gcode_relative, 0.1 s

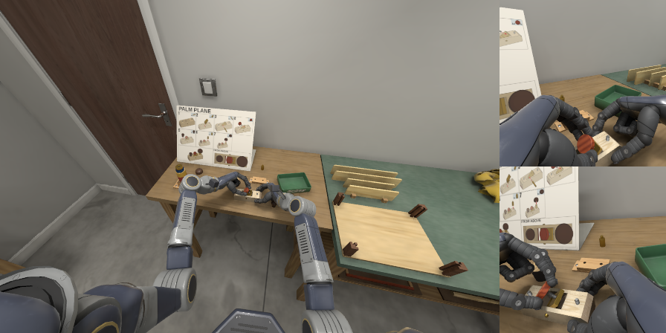R 565 21 22, 6 72 -69, 100 -8 1, 32, tips 16 25 124, 23 72 125, 7 72 125, -10 43 56, -22 41 51. L 569 74 58, -4 -70 -71, -92 31 -26, 18, tips 17 -29 124, 24 -61 126, 7 -63 125, -10 -43 56, -22 -42 51. Base. Head 6 43. Camera 115 9 626, 73 8 -68, 11 -99 0

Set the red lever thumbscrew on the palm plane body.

T1 G91 G1 X0.0 Y0.0 Z0.0 A0.0 B0.0 C0.0 S16.8
T2 G91 G1 X0.0 Y0.0 Z0.0 A0.0 B-6.5 C-6.4 S3.1
T2 M100 (thumb) -0.2 1.6 0.6
T2 M100 (index) 0.2 -1.3 0.5
